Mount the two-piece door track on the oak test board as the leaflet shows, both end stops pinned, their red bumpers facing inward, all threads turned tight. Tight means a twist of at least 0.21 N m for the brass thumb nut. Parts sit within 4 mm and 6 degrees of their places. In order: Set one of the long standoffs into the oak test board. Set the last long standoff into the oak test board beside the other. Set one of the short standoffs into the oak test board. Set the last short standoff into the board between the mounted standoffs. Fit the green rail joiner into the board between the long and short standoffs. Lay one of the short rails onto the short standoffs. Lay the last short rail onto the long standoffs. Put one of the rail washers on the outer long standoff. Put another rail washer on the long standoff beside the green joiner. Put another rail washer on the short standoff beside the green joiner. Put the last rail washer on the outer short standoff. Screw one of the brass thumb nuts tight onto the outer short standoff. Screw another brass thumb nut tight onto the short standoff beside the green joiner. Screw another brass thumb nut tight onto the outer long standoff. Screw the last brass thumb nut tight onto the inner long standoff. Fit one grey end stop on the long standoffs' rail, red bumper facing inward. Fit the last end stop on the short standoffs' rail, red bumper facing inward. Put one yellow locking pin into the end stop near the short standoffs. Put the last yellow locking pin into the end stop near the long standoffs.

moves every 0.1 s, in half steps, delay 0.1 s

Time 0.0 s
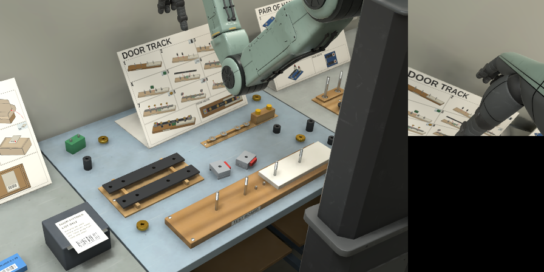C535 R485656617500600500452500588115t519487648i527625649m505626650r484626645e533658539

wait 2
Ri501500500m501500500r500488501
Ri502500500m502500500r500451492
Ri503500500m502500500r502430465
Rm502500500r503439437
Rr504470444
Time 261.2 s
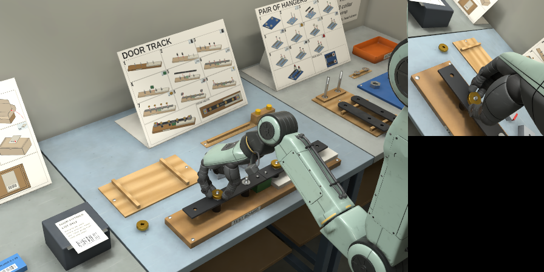C535 R519724503499600500420499559018t513540647i532575649m509579650r487549571e595696424

R510506492498562498500t513532487i496482494m498475489r500501497
R510506492498562498500t516531487
R507506493498564498500t519530488m499474489r500501498
R504506489498564498500i495479492r500502498
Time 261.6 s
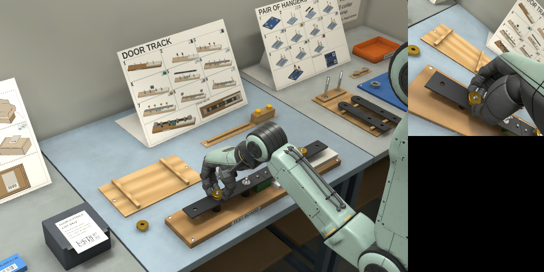C535 R519724503499600501454498589016t509542646i533576650m509577650r487550568e598696423

R502506488496566497500t520530488m498476489
R500506490496570497500
R494506487496572497500t519529488i495476491
R492506486496566497500t521529488m498479490
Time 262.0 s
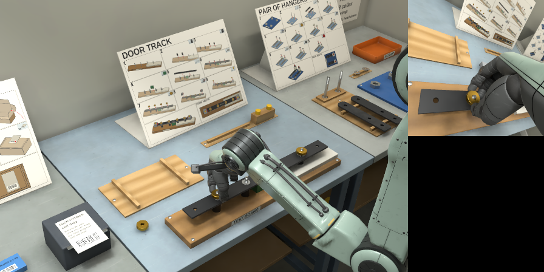C535 R519724503499600501503499600012t511544646i533578650m508573649r487552567e592696428

R488506488496556499500t512528488i495479493m499484493
R484506489496536499500
R483506491496516497500
hold
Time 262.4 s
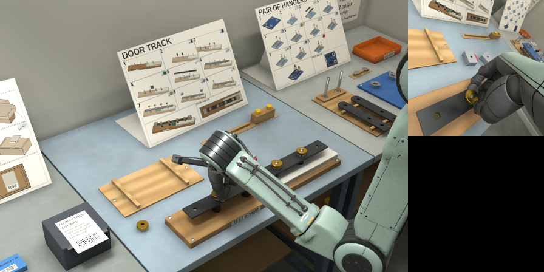C535 R519724502500600502531498595005t509550644i534579650m508568647r487552567e585696431

hold
Rt514521492i494479493m499489495r500499501
Rt513509497i496486495m500496497r500498504
R487506494t508490503i498497498m500509501r500496508
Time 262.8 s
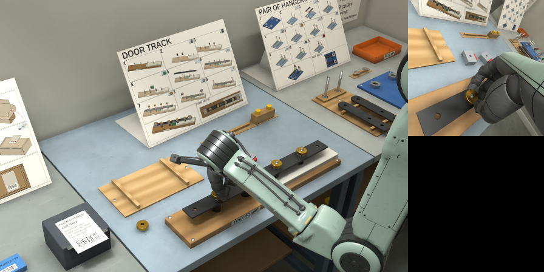C535 R519724502500600501531499595005t508551643i534580651m507569647r487551568e585696432

Rt506478505i499504499m501516502r500499507
Rt507476505i499504500m501516503r500499507
Rt508481503i498503500m501514502r500500506
Rt505493501i497502500m501508501
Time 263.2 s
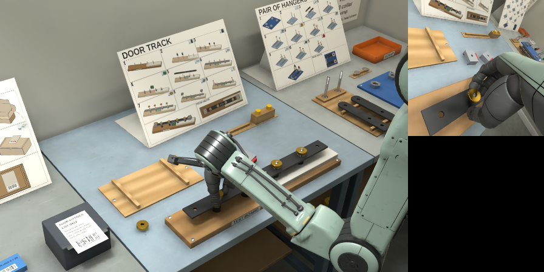C535 R518724501500600501531499595039t516528648i532586650m508586650r487549577e584696432

Ri497501500
Rt500501500m501502501
Rt500501500m501501501
Rm501500501
Ri500499500m500500501
Rm500499501
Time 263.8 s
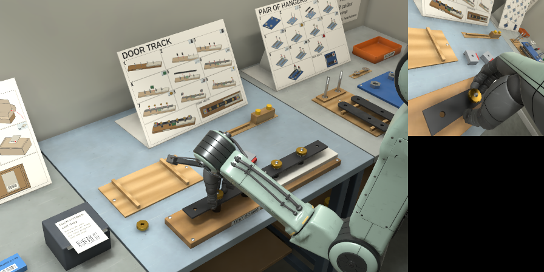C535 R518724501500600501531499595042t520526649i530587650m509588650r487549580e584696432

hold
R500494500t500499500m500500501
R500476498
R490460498498490502500m499500500
R472452495498474500500i501499500m499499499
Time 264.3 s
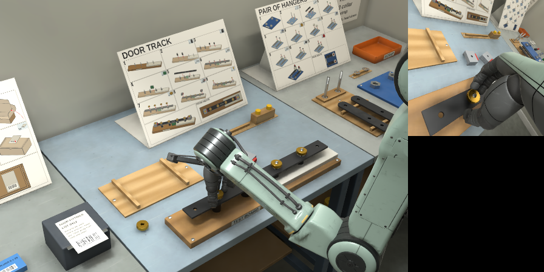C535 R517721501500600500530500596043t519526649i530587650m509588651r487549580e583696433

R455464492500460500500i501500500
R445488488500450500500
R442510485500446502500
R439520487500444502500
